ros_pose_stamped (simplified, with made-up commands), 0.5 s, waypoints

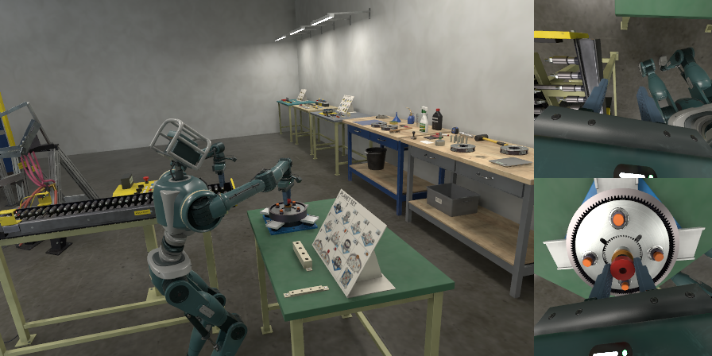R 577 -29 127, -1 1 -100, -82 -57 0, 36. L 342 297 202, 0 -1 -100, -50 -86 1, 50. Base. Camera -358 -1586 819, 45 85 -29, 87 -49 -8
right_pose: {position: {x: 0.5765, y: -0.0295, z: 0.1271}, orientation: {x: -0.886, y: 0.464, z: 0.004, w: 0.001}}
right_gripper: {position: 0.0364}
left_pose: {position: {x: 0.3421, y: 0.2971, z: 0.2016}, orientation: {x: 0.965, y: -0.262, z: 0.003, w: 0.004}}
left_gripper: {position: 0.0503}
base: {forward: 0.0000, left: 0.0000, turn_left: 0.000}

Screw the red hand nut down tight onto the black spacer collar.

right_pose: {position: {x: 0.5777, y: -0.0309, z: 0.1271}, orientation: {x: -0.874, y: 0.486, z: 0.000, w: 0.000}}
right_gripper: {position: 0.0524}
left_pose: {position: {x: 0.3425, y: 0.2969, z: 0.2013}, orientation: {x: 0.965, y: -0.261, z: 0.005, w: 0.002}}
base: {forward: 0.0006, left: -0.0001, turn_left: 0.000}
